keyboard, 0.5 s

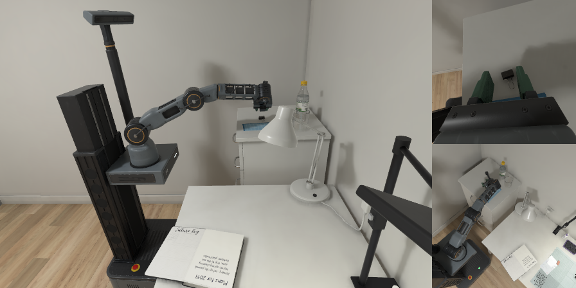R 221 404 1267, 8 63 77, 99 0 -10, 45. Camera 1435, -4 43 90, 100 9 0

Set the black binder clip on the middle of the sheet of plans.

> d5 f37 w25 q1
